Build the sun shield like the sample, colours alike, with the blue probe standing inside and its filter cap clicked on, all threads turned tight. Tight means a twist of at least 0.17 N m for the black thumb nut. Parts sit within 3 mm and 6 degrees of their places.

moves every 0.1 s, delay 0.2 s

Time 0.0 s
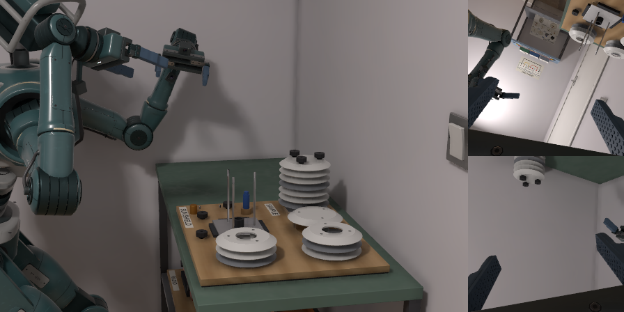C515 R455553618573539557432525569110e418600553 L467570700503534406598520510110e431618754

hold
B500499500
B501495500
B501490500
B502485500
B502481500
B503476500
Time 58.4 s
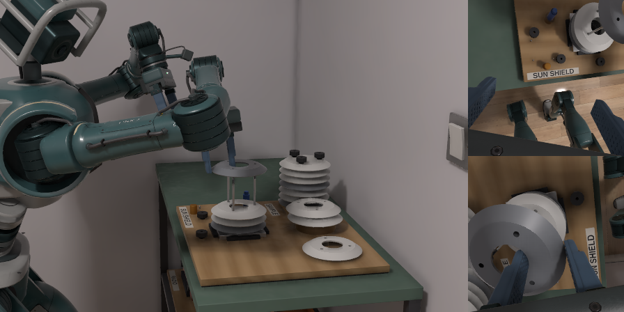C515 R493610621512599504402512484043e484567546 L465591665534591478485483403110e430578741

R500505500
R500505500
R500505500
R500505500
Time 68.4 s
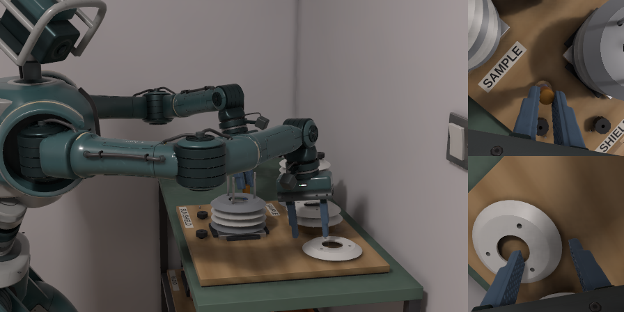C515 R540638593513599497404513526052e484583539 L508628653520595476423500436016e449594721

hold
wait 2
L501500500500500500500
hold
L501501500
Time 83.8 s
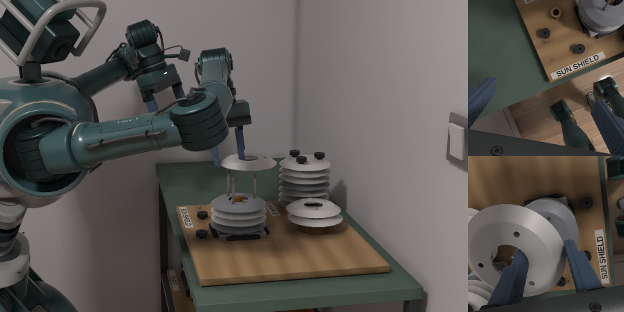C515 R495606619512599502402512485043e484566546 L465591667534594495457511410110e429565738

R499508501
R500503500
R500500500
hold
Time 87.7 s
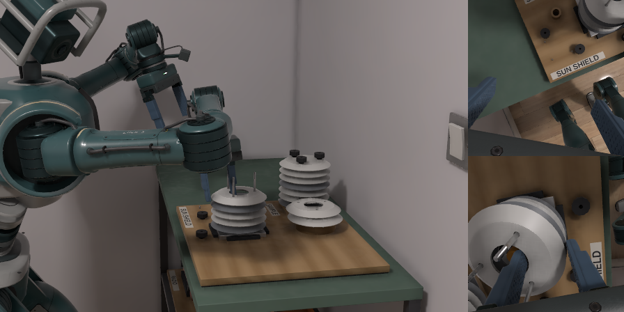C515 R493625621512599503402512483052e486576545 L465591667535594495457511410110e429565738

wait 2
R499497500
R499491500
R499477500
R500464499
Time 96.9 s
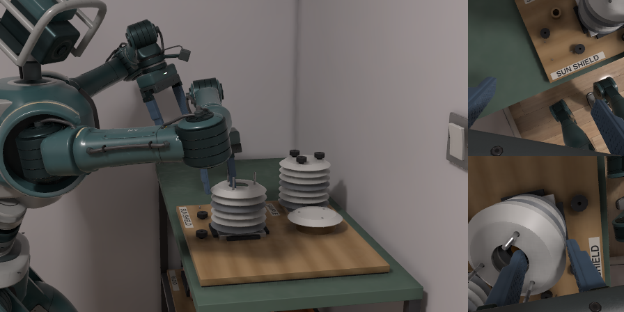C515 R493621621512599503402513484053e486574545 L465591667535594495457511410110e429565738

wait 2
R500496500
R499489500
R499474500
R500461500500501500500
R505453499
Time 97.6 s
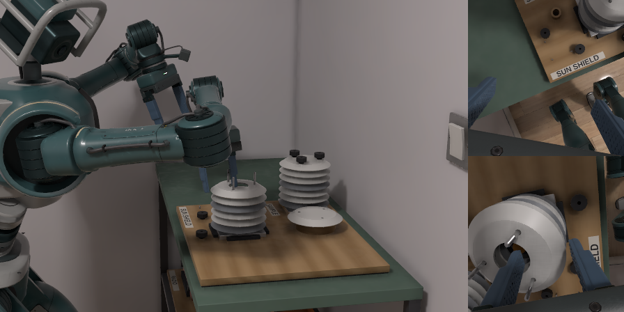C515 R493619621512599503402513484053e485573545 L465591667534594495457511410110e429565738

R513456498502503501500
R527475496505505502500e496491493
R541498493508508503540
R551514492510509503540
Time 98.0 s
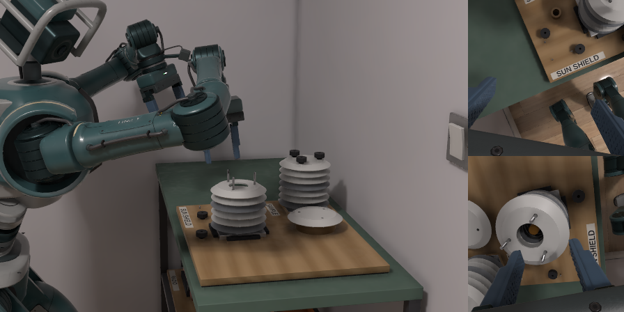C515 R496600620512599506402512487053e484565545 L465591667535594495457511410110e429565738

R554520492511510503540
R555522492511510504540
R555522492510510504539
R554523492510510505500
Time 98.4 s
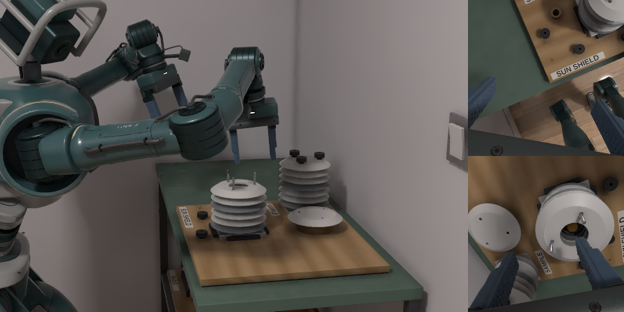C515 R515604617509598517400509500071e484571541 L465591667535594495457511410110e429565738

R550524493510508504500
R539530495508506503500
R526537497505504502500
R512542499
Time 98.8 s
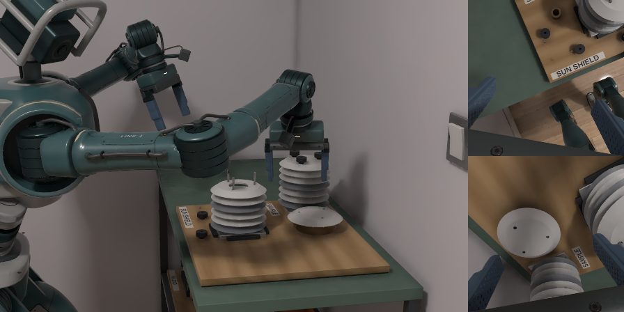C515 R537614612506595530401501515107e485578542 L465591667535594495457511410110e429565738

R503541500501501500500
R500532501
R500520501
R500510501
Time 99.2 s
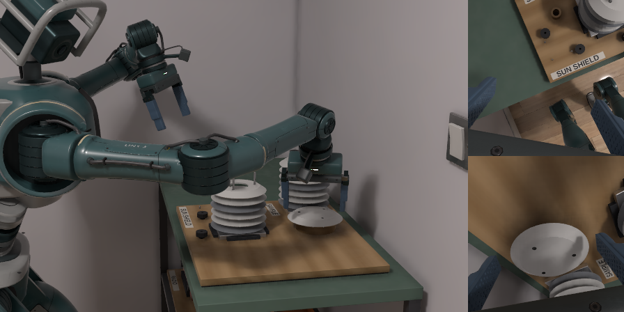C515 R544632611505594534402498519110e486588543 L465591667535594495457511410110e429565738

hold
hold
hold
R500502501
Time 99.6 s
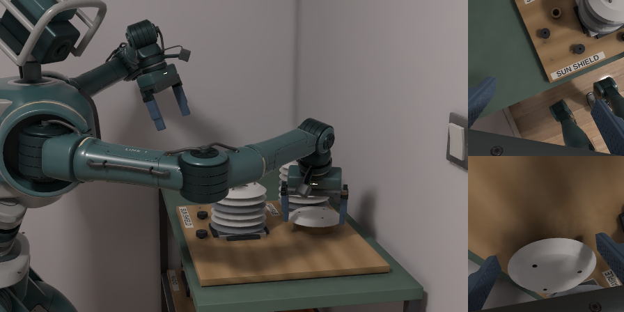C515 R544636611506594534402499519110e486589543 L465591667535594495457511410110e429565738

R500506502
R501510504
R502511505
R501510506
R501507507
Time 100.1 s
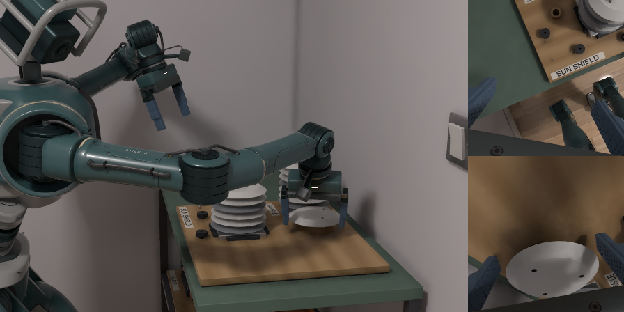C515 R544639613506594534402499519110e486591544 L465591667535594495457511410110e429565738

R501504506
R501502504
hold
hold
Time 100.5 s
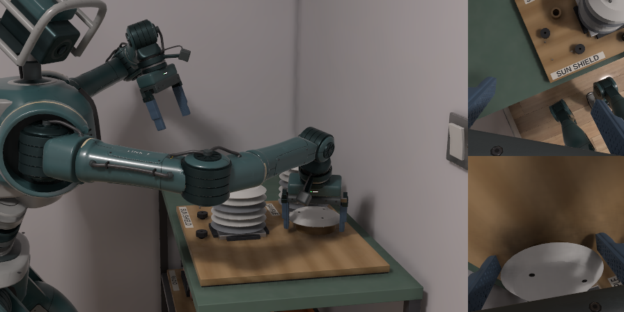C515 R545641615506594534402499519110e486592547 L465591667535594495457511410110e429565738

hold
hold
R500499500500500500487
hold
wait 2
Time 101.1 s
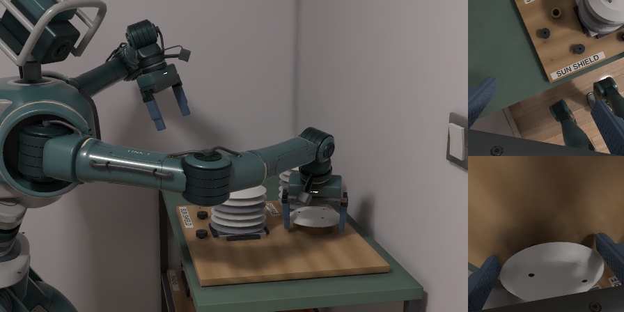C515 R545641615506594534402499519108e486592547 L465591667535594495457511410110e429565738

R500499500
R500492500
R500485500
R500482500
R500484500
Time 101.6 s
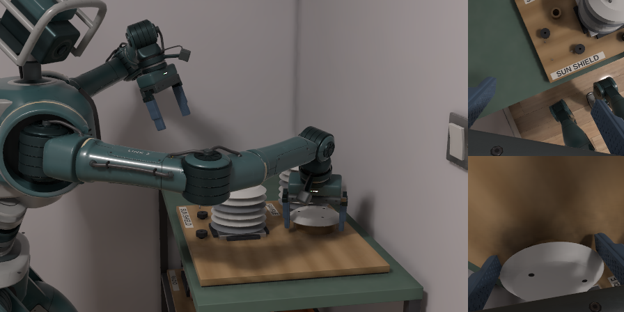C515 R545640615506594534402499519108e486591547 L465591667534594495457511410110e429565738

R500490500
hold
hold
hold
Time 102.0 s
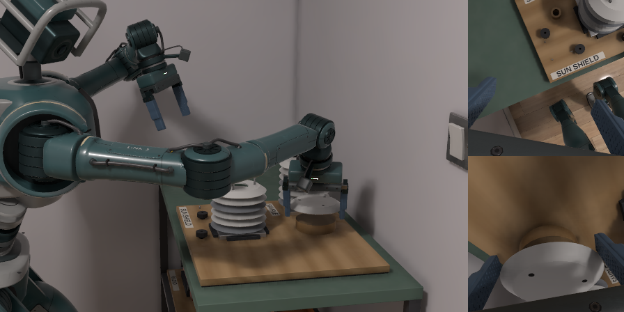C515 R545634615506594534402499519107e487588547 L465591667535594495457511410110e429565738

R500500500
R500498500
R500491500
R500480500
R500463500
R498450500
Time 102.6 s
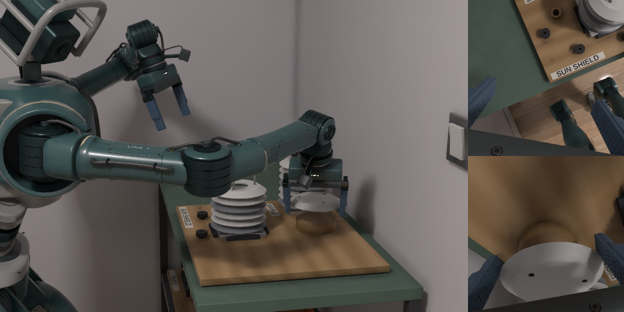C515 R545630615506594534402499519107e487587547 L465591667534594495457511410110e429565738

R492449500499503500500
R484457500499507500500
R469473499499513500500e493484479
R455489499499518500500e490490470
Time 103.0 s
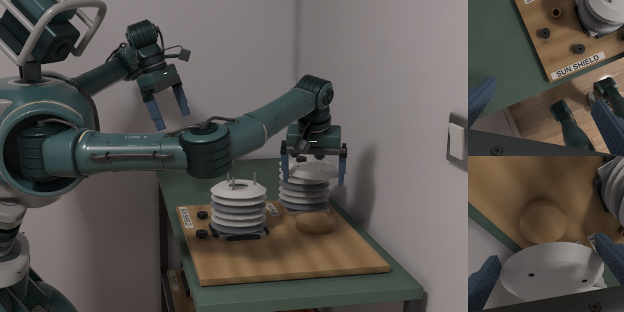C515 R542610615507594534403499523107e486578547 L465591667534594495457511410110e429565738

R449499499499521501500
R448502500500521501500
R446503500501522500500
R445504500501523500500
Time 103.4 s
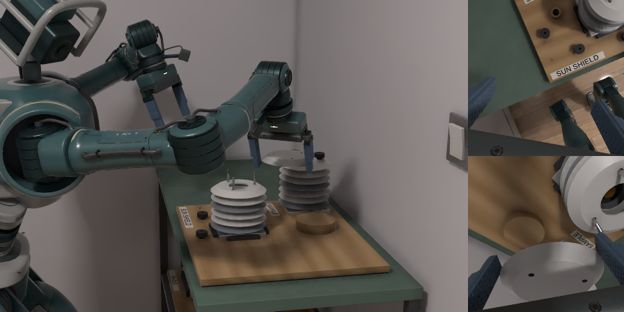C515 R522607616516594529413499550107e482574535 L465591667534594495457511410110e429565738

R448506500501521500500
R456508500501518500500
R470509499501512500500
R485508499500506501500
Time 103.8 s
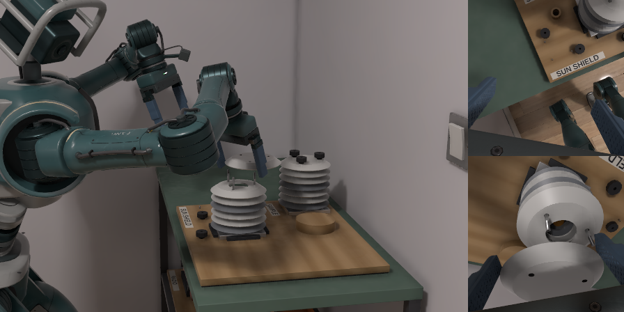C515 R502609617523594525430499571107e480573531 L465591667534594495457511410110e429565738

R494506500500503501500
hold
hold
hold
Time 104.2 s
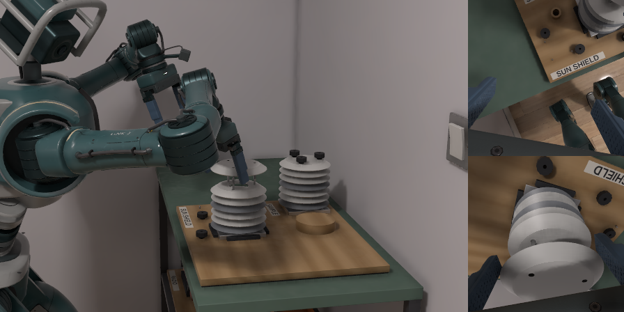C515 R496612616525594522437499577107e480573531 L465591667534594495457511410110e429565738

R501501501
R501502501
R501504501
R500505501e500500499
R500505500e499498498
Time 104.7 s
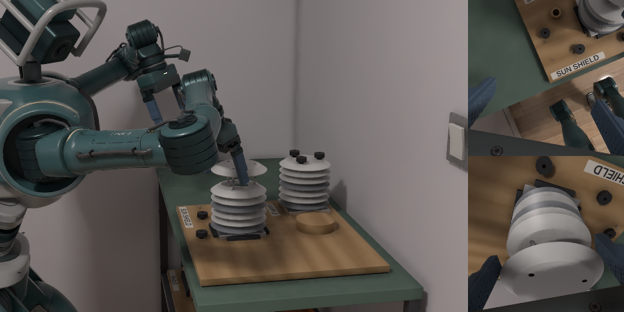C515 R496612617525594522437498577107e480573531 L465591667535594495457511410110e429565738

R500505500
R500506500
R500505500
R500503500
